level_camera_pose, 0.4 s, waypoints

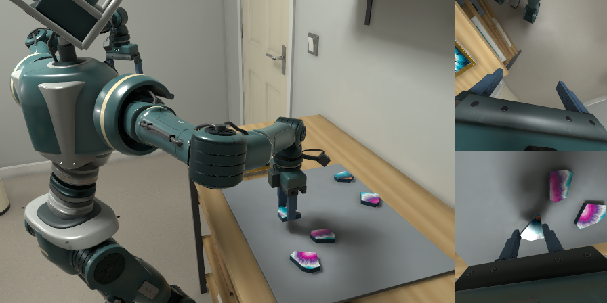R 123 556 781, 0 100 0, 27 0 -96, 45. L -375 361 1330, 0 100 0, -89 0 46, 110. Base. Camera 619, -2 45 89, 100 4 0
R531639445500600500527500404045 L406590582500600500411500546110 B500500500

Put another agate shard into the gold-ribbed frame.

R525637482499600500563500423042 L406590583
